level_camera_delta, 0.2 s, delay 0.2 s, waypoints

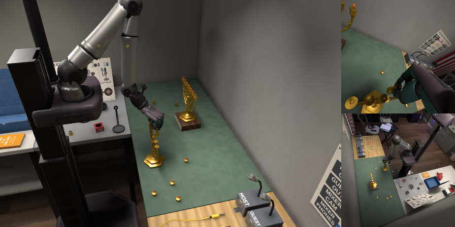R -61 803 1009, 4 100 -4, 96 -5 -29, 0, tips 16 36 124, 16 54 125, 7 45 63, -10 43 56, -22 42 51. Base. Camera 1024, 0 58 82, 100 0 0

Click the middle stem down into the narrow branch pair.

R482509492500490500501t502516495i503483493m500500500r500500500l500500500 B500500500
